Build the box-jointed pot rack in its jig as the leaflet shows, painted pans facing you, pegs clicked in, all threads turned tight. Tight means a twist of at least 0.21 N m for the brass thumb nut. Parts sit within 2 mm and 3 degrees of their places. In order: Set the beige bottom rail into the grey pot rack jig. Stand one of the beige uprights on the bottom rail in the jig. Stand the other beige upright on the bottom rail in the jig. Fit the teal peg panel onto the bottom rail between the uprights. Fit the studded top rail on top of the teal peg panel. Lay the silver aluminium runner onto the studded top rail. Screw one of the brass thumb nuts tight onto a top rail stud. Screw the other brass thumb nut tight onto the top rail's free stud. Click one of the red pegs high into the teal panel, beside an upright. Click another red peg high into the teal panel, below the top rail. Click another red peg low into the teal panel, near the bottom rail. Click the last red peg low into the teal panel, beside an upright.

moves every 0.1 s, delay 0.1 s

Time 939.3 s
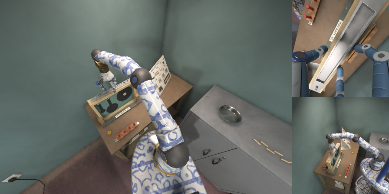C551 R433635378504600492435509576069t500459647i540522646m465519645e494572332

Ri500500501
Ri499499500
Ri497499500m493505502
R501502500i496498500m494504502
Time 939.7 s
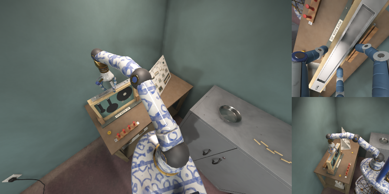C551 R433634378504600492435509576072t500459646i541523647m461521646e494571331

R500491499i496499500m495504502
R500479495499499500500t500502500m499502500
R500476479501497501500t500508500i494497499m509496499
R501482461503495501500t500512500i490494499e524462483
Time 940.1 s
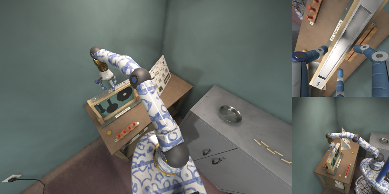C551 R433630377505600492435509575072t500460646i537521647m457524648e494570330

R502494452503493501500t500511500i489494499m511494499
R502508450503493501500t500505500i491495500m511494499
R500524456502494501500t500502500i496498500m511494499
R498535463500495501500t500501500i497498500m505497500
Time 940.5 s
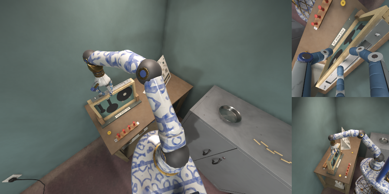C551 R434628358503600498428504569047t500472646i526515646m469518647e504554321

R497541468499495501500m504498500
R497544469500495502500t500503499i496498499m503498499
R496544470500496502500t500500501i499500500m501499500
R495544472500496501500t500499500m501499500e489510506
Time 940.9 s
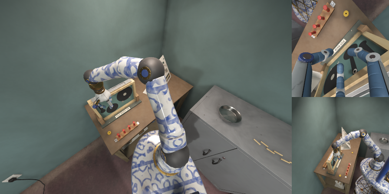C551 R433643344502600498423503564039t500473646i524514646m475514646e504552318

R493546474500495501500
R492546475500495501500
R491546476500495501500
R490546478500495501500
